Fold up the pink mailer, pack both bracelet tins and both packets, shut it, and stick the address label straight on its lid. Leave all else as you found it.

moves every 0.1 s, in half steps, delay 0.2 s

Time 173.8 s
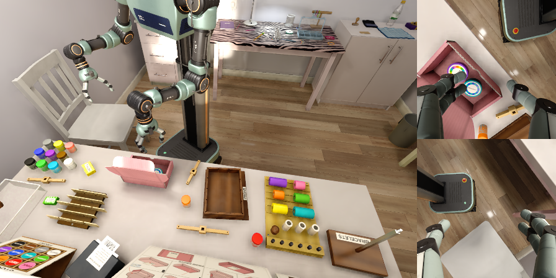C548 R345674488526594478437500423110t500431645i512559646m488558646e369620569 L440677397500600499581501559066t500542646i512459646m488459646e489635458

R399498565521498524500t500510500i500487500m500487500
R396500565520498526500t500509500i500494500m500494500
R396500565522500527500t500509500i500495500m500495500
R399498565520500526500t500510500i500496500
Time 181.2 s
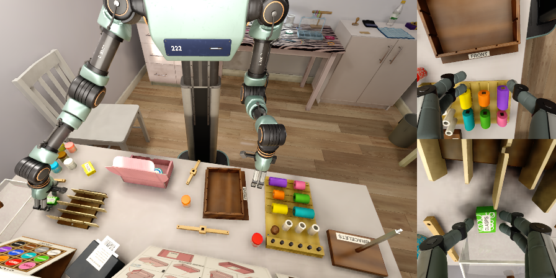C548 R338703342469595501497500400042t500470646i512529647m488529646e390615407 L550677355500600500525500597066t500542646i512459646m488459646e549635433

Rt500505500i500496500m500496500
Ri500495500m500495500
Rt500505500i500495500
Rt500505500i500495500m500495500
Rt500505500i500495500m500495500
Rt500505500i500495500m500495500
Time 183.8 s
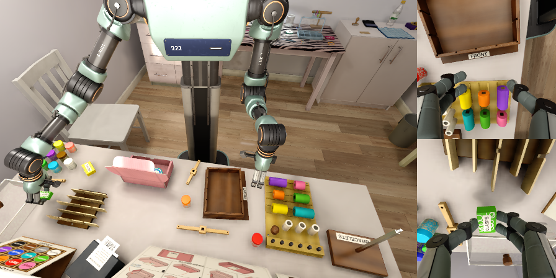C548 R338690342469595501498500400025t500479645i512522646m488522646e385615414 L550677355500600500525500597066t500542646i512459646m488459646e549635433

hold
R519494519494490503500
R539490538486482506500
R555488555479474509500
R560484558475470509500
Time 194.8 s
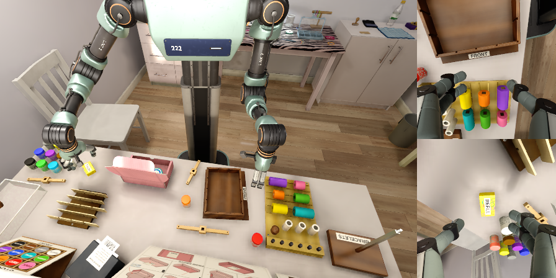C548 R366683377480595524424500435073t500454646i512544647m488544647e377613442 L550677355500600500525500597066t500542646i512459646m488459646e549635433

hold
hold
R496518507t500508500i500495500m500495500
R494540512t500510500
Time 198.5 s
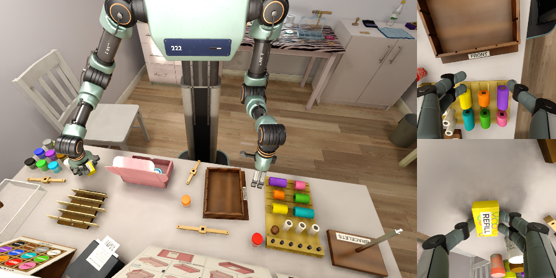C548 R362702382480595524425500434033t500475645i512525647m488525647e384619442 L550677355500600500525500597066t500542646i512459646m488459646e549635433

R501452503
R501456503
R502464501
R502478501
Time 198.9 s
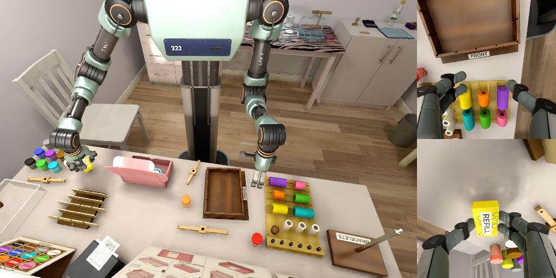C548 R362693382479595523425500434033t500475645i512525647m488525647e379614444 L550677355500600500525500597066t500542646i512459646m488459646e549635433

hold
hold
hold
R524490515498478495500
R549482528499456488500
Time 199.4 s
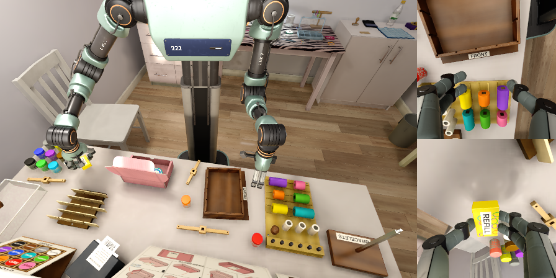C548 R362690382480595524425500434033t500475645i512525647m488525647e377613444 L550677355500600500525500597066t500542646i512459646m488459646e549635433

R567476540498440486500
R573474542498436483500
R573474542498434483500
R575474541498432483500
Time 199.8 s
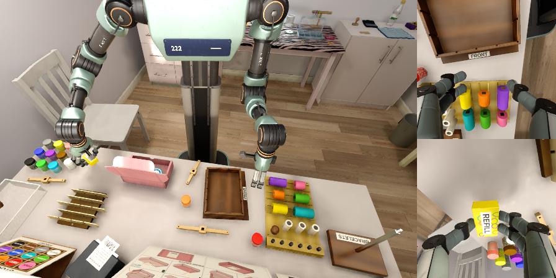C548 R372687387480597516449504414033t500475645i512525647m488525647e372606454 L550677355500600500525500597066t500542646i512459646m488459646e549635433

R575476537499430484500
R574478532498430486500
R571482524497432489500
R570486516495434493500
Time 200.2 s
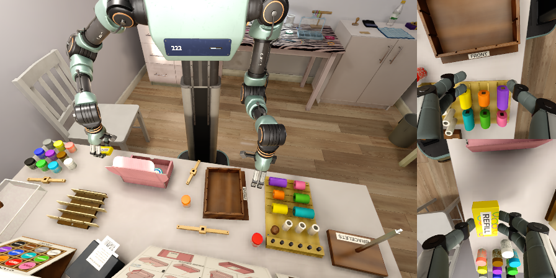C548 R387682394486599506497506400033t500475645i512525647m488525647e369598462 L550677355500600500525500597066t500542646i512459646m488459646e549635433

R570490509494432495500
R569492502492432498500
R567496497491430500500
R566498494491430500500
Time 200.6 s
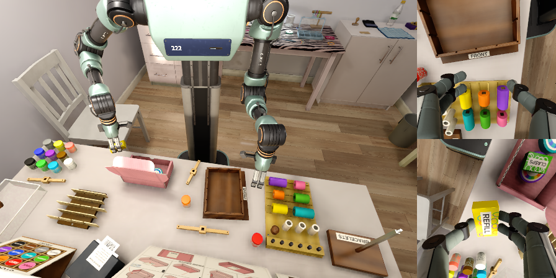C548 R401680397490599497544501410033t500475645i512525647m488525647e378605471 L550677355500600500525500597066t500542646i512459646m488459646e549635433

R565498493490430502500t500508498m500493498
R565498491488430501500
R567500492488430501500
R563498492490432502500
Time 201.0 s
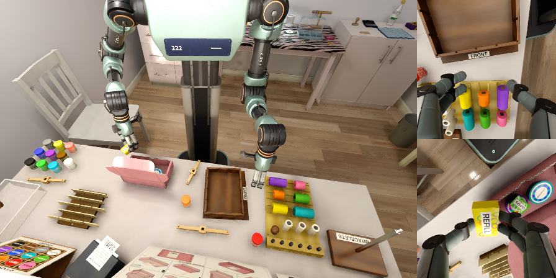C548 R415680395494599486582496443033t500475645i512525647m488525647e399615480 L550677355500600500525500597066t500542646i512459646m488459646e549635433

R565498491490430502500
R564500486487430502500
R560502475487432502500
R554502461487434504500
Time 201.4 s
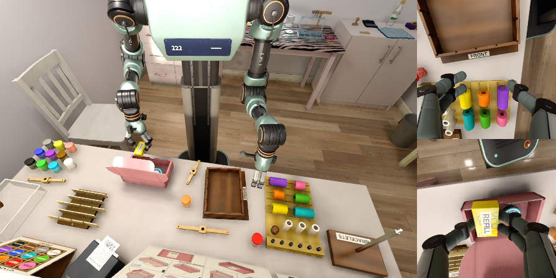C548 R429680393503597478599494488033t500474645i512525646m488525646e420620485 L550677356500600500525500597066t500542646i512459646m488459646e549635433

R543502452488446505500
R528504456490462506500
R514502473494480503500
hold
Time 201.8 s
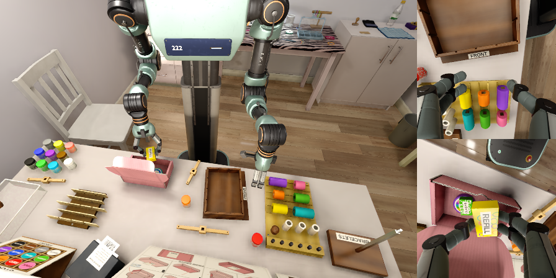C548 R439680384510595472595498530033t500474645i512525646m488525646e434624479 L550677355500600500525500597066t500542646i512459646m488459646e549635433

hold
hold
R499498502
R500502500
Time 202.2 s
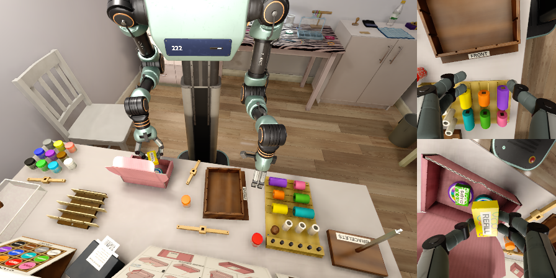C548 R440681382511595471593500536033t500474645i512525646m488525646e435625478 L550677355500600500525500597066t500542646i512459646m488459646e549635433

R500516496
R502534492
R502544488
R504542488
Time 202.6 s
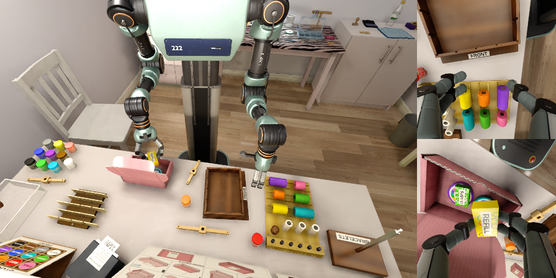C548 R440683381511595471593500536033t500474645i512525646m488525646e435625477 L550677355500600500525500597066t500542646i512459646m488459646e549635433

R504538488
R502530492
R501524494
R502520496
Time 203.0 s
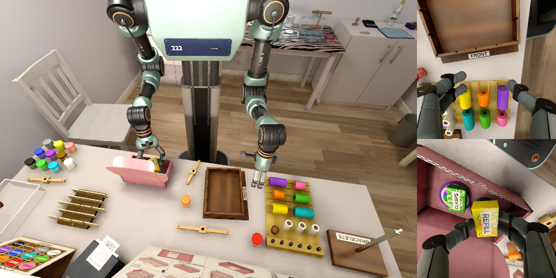C548 R441692378511595471593500536033t500474645i512525646m488525646e435627474 L550677355500600500525500597066t500542646i512459646m488459646e549635433

R502518496
R502516496
R501510498
hold
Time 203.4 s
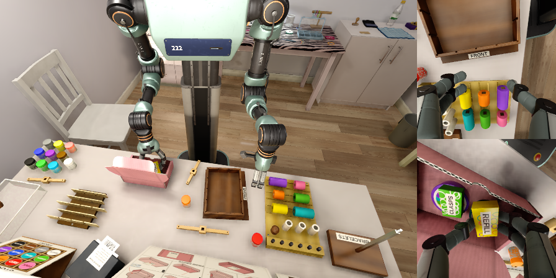C548 R441696377511595471593500536033t500474645i512525646m488525646e435628472 L550677355500600500525500597066t500542646i512459646m488459646e549635433

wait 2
Rt500504499i500497499m500497499
Rt500499500i500499500m500499500
Rt500498500i500502500m500502500
Rt500498500i500503500m500503500
Rt500497500i500504500m500504500
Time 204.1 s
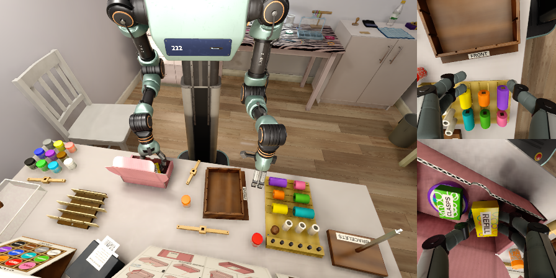C548 R441697377511595471593500536035t500473646i512525647m488525646e436628472 L550677355500600500525500597066t500542646i512459646m488459646e549635433

Rt500495500i500505500m500505500
hold
hold
hold
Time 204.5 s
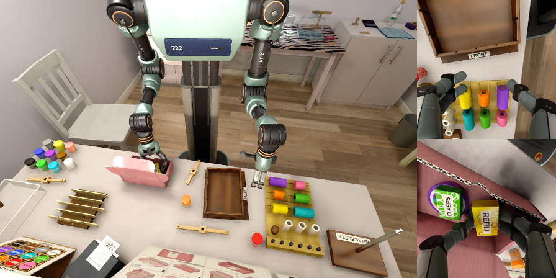C548 R441697377511595471593500536044t500469646i512530647m488530647e436628472 L550677355500600500525500597066t500542646i512459646m488459646e549635433

Ri500501500
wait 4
R500488504
R497472510
R496452516
R493436521
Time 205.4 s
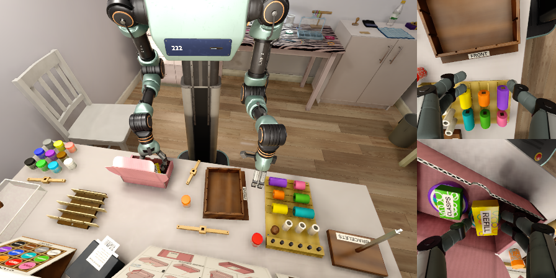C548 R441696377511595471593500536047t500467646i512532647m488531647e435627473 L550677355500600500525500597066t500542646i512459646m488459646e549635433

R492432523
R493440521
R494454515
hold
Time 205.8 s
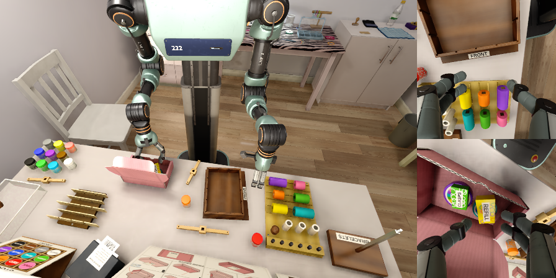C548 R440685380511595471593500536047t500467646i512532647m488531647e434626477 L550677355500600500525500597066t500542646i512459646m488459646e549635433

R499494502
hold
hold
Rt500505500i500495500m500495500 Lt500492500i500508500m500508500
